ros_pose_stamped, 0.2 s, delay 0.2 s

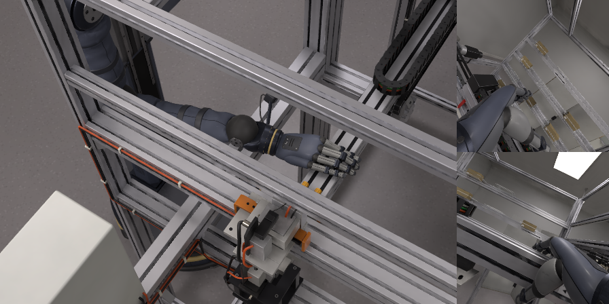R 602 -89 1033, 70 26 -66, 68 0 73, 96, tips 15 -10 124, 21 102 125, 4 104 125, -13 104 122, -28 103 103. L 549 300 1231, 79 -61 -9, -60 -80 5, 96, tips 15 12 123, 21 -106 124, 4 -106 125, -13 -107 122, -28 -104 102. Camera 905 -815 2327, -34 41 -85, 83 56 -7
right_pose: {position: {x: 0.6016, y: -0.0885, z: 1.0330}, orientation: {x: 0.604, y: 0.682, z: 0.364, w: 0.192}}
right_gripper: {position: 0.0960}
right_thumb: {thumb_x: 0.0150, thumb_y: -0.0098, thumb_z: 0.1236}
right_index: {index_x: 0.0211, index_y: 0.1023, index_z: 0.1254}
right_middle: {middle_x: 0.0039, middle_y: 0.1042, middle_z: 0.1253}
right_ring: {ring_x: -0.0125, ring_y: 0.1042, ring_z: 0.1217}
right_little: {little_x: -0.0282, little_y: 0.1028, little_z: 0.1031}
left_pose: {position: {x: 0.5494, y: 0.2998, z: 1.2311}, orientation: {x: 0.706, y: -0.218, z: 0.632, w: 0.234}}
left_gripper: {position: 0.0960}
left_thumb: {thumb_x: 0.0151, thumb_y: 0.0120, thumb_z: 0.1231}
left_index: {index_x: 0.0211, index_y: -0.1056, index_z: 0.1242}
left_middle: {middle_x: 0.0039, middle_y: -0.1062, middle_z: 0.1253}
left_ring: {ring_x: -0.0126, ring_y: -0.1069, ring_z: 0.1215}
left_little: {little_x: -0.0281, little_y: -0.1044, little_z: 0.1022}

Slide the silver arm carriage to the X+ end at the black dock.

right_pose: {position: {x: 0.6015, y: -0.0885, z: 1.0332}, orientation: {x: 0.604, y: 0.682, z: 0.364, w: 0.192}}
right_gripper: {position: 0.0767}
right_thumb: {thumb_x: 0.0151, thumb_y: -0.0031, thumb_z: 0.1245}
right_index: {index_x: 0.0210, index_y: 0.0951, index_z: 0.1254}
right_middle: {middle_x: 0.0040, middle_y: 0.0831, middle_z: 0.1253}
right_ring: {ring_x: -0.0125, ring_y: 0.0830, ring_z: 0.1217}
right_little: {little_x: -0.0273, little_y: 0.0924, little_z: 0.1081}
left_pose: {position: {x: 0.5493, y: 0.2999, z: 1.2311}, orientation: {x: 0.706, y: -0.219, z: 0.632, w: 0.234}}
